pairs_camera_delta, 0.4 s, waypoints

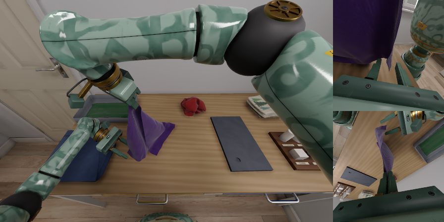R -109 -21 378, 20 44 88, -83 -40 39, 2. L -169 182 515, 84 54 4, -40 66 -64, 39. Base. Head 0 46. Camera 598, 0 -70 -72

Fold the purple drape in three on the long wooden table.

R: position x=+0 y=+0 z=+0 grip=-1 | L: position x=+6 y=+4 z=+0 rotation rx=-0.2 ry=+0.4 rz=+0.8 | base forward=+0 left=+0 turn_left=+0.0 | head pan=-0.2 tilt=+0.0
